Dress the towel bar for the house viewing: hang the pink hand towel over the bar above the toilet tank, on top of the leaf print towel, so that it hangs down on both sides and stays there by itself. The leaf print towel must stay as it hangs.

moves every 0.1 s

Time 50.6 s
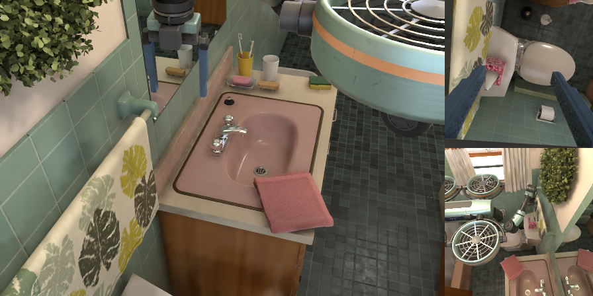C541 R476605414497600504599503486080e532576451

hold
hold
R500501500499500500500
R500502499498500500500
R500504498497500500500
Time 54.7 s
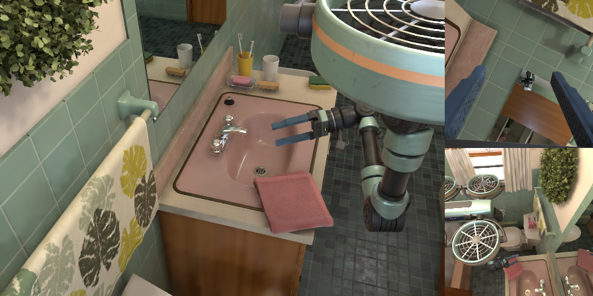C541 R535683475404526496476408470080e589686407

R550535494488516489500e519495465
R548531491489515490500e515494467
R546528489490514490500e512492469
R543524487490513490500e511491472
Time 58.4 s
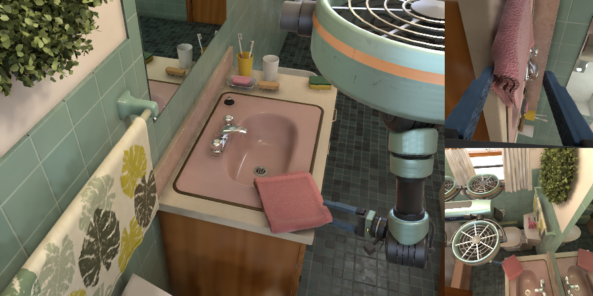C541 R572742459417517554486401510060e591680381

R488494507
R487497508
R487499508
R490500506
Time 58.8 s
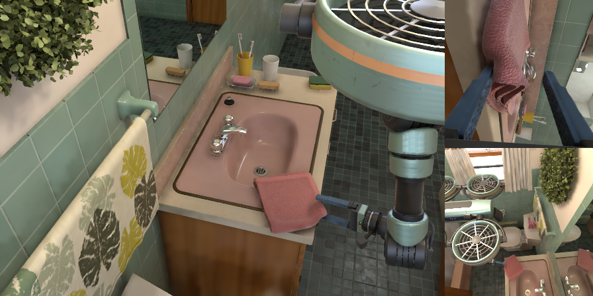C541 R567740463417517554486401509060e590680380

hold
R499500501
hold
hold
R502500499500500500460
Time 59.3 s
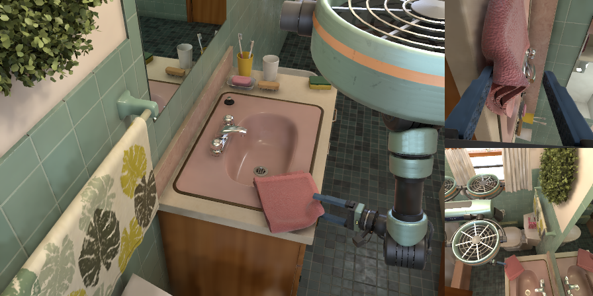C541 R566740463417517554486401509060e590680380

R503500498500500500460
R503500497500500500460
R503500498500500500490
R502500499500500500490
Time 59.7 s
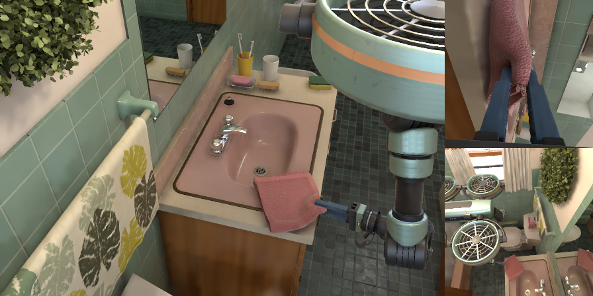C541 R567740462417517554486401509022e590680380

R501500500500500500490
R500500500500500500491
R499499500500499500492
R494492502499498498493
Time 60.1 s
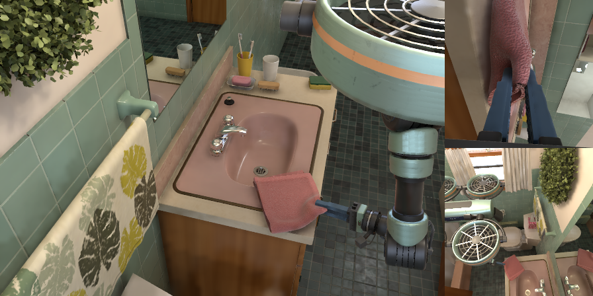C541 R567740462417517553486401509013e590680380

R488482504498498496493
R481473504497497494493
R477467505496495492494
R476464506496494491500
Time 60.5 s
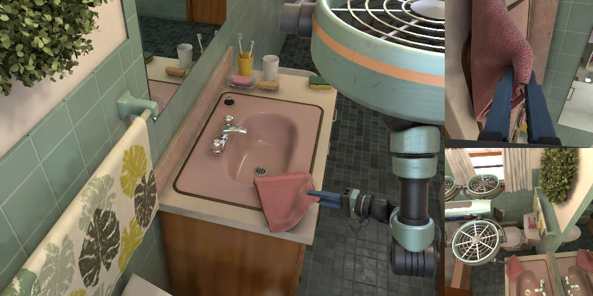C541 R559729464416527548476404513013e590675372

R476463506496494491500e503493490
R476463506496494492500
R476464505496495492500
R474464504497494492500
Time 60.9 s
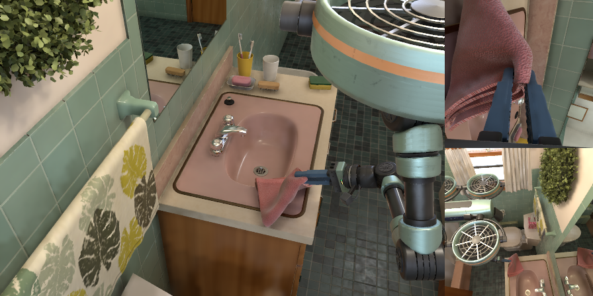C541 R548712467417541538463409516013e593673369

R473463502497493491500
R471464499497491492500
R469465496497490492500
R466466492497489492500
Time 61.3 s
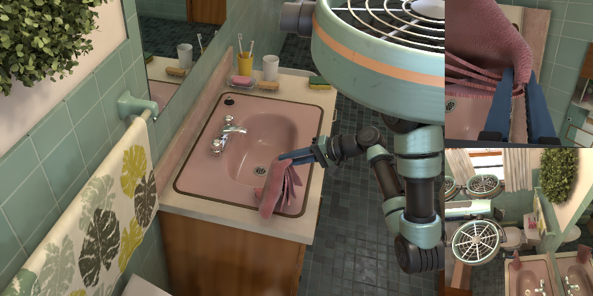C541 R535696467419552526449415514013e595678377

R464467489498487493500
R463469486499485494500
R461471482499485494500
R460473478500484495500
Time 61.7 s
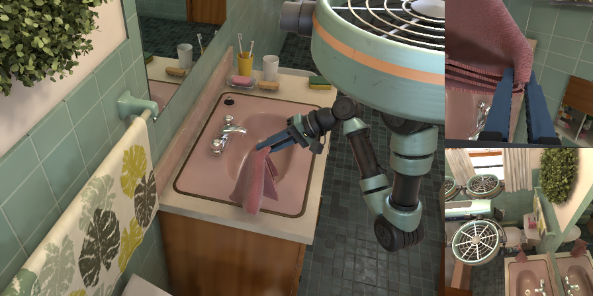C541 R518682461421561507439421504013e592684397

R460473475500483496500
R461473473500484497500
R463472471500485498500
R466472469499487499500
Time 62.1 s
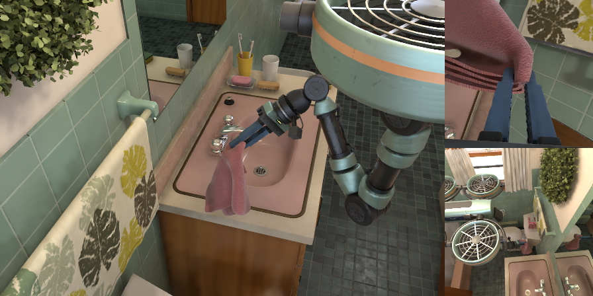C541 R501670449425565489436424490013e580685417

R468471467499489500500
R471469464500491501500
R474469462499492502500
R477469461499494504500
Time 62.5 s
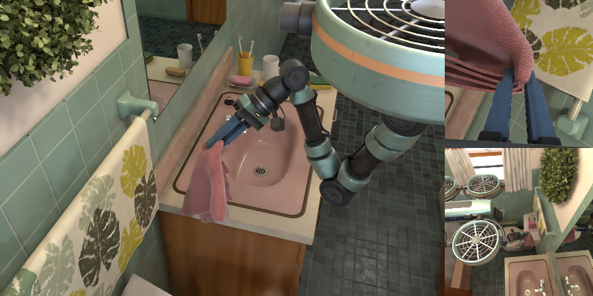C541 R487657433427564477438423482012e566681428

R479468461499496505500e476490511
R481468459498497505500e475488509
R482468459498498505500e472487505
R482468459499498505500e470485502
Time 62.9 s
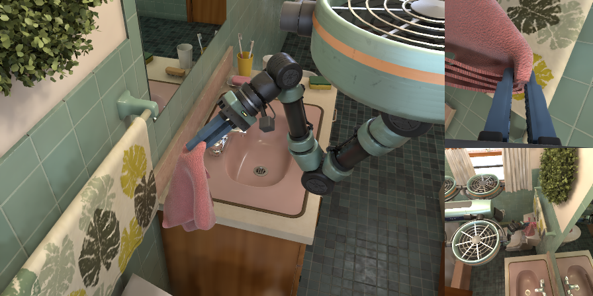C541 R478643415424559473444419482012e554675432

R482468459499498505500
R482468459498498506500
R482468459498497506500
R482467459498497506500
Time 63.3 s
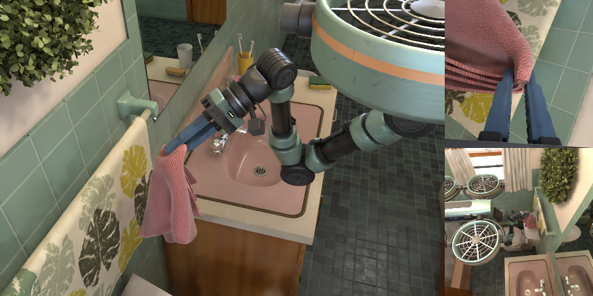C541 R470629397421553470450415482012e539666430

R482467458498498506500
R482468458498498506500
R482468459498498506500e475475486
R482468460498498506500e478475485
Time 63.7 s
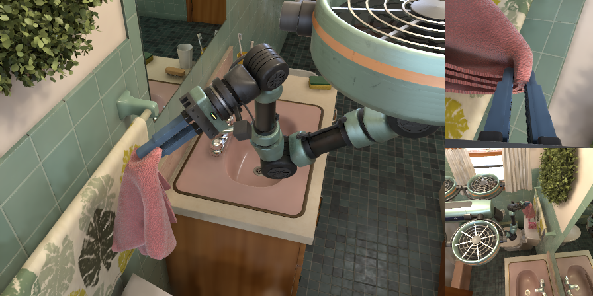C541 R461614378419547466456412482012e526655424

R482467459498498506500e480474482
R482467459498498506500e482474480
R483468459498498506500e484474479
R483469460498498505500
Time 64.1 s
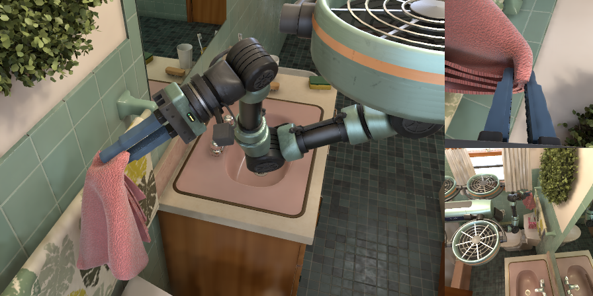C541 R453600360417541463463409483012e517642415

R484471463497499505500
R488476472498499505500
R492484481499499504500
R495492491
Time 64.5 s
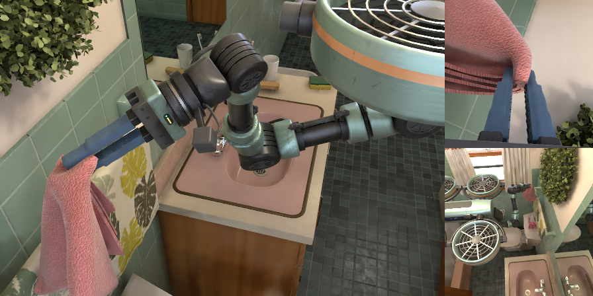C541 R447590347415536461468407485012e513633407

hold
hold
hold
R501499500499500502500
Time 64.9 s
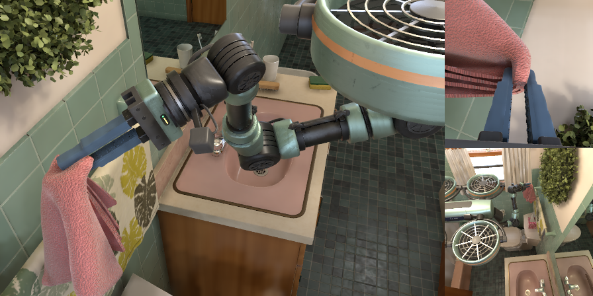C541 R447589346415535461468406485012e513632407

hold
R500500500
hold
hold
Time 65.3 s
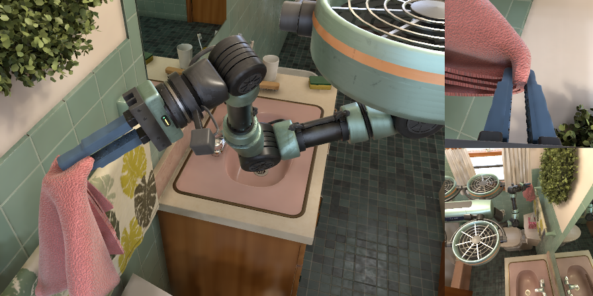C541 R447589346415534460469406486012e513633407

hold
hold
hold
hold
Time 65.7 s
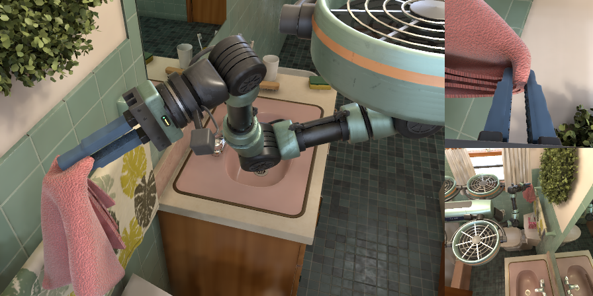C541 R447589346415534460469406486012e513633407

hold
hold
hold
hold
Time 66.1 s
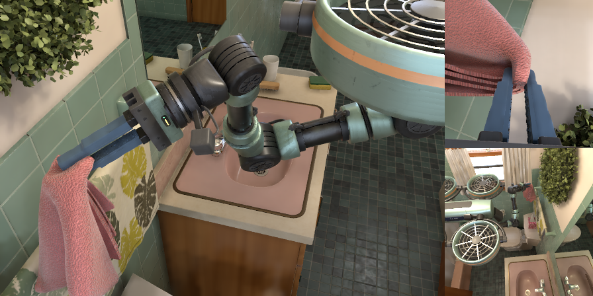C541 R447589346415534460469406486012e513633407

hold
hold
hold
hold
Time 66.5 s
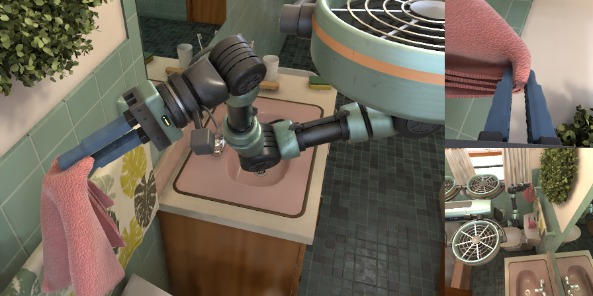C541 R447589346415534460469406486012e513633407

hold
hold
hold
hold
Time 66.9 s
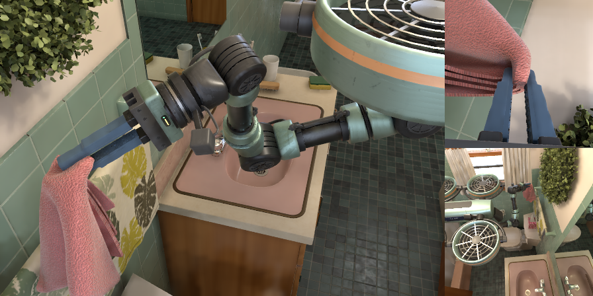C541 R447589346415534460469406486012e513633407

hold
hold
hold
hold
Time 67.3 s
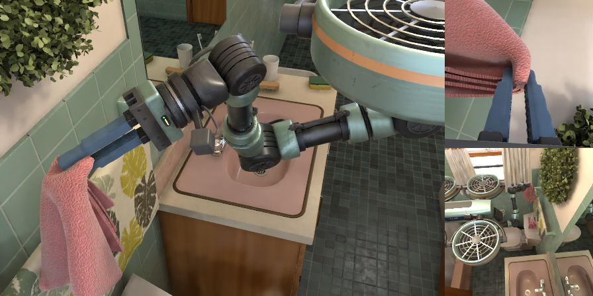C541 R447589346415534460469406486012e513633407

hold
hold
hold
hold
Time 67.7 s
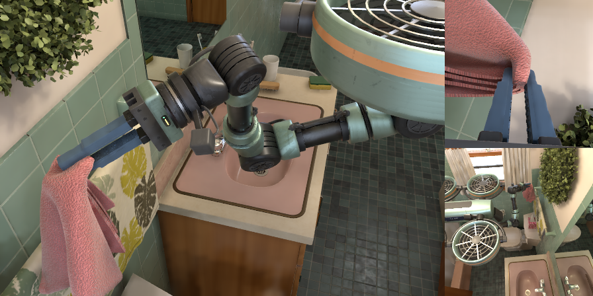C541 R447589346415534460469406486012e513633407

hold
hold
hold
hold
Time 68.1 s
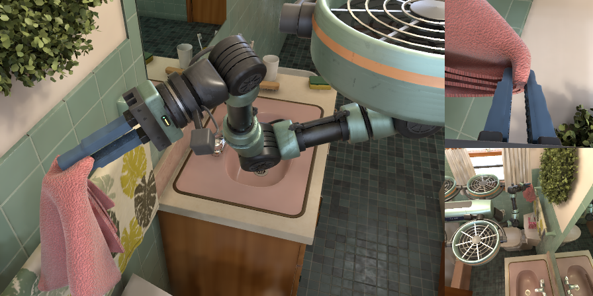C541 R447589346415534460469406486012e513633407

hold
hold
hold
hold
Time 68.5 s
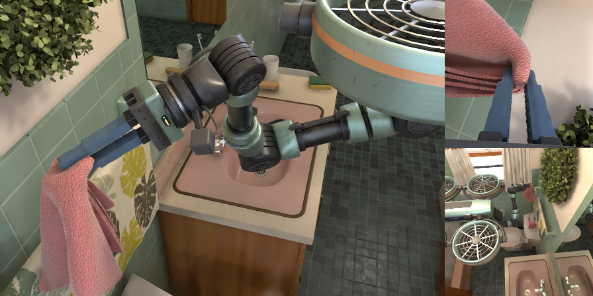C541 R447589346415534460469406486012e513633407

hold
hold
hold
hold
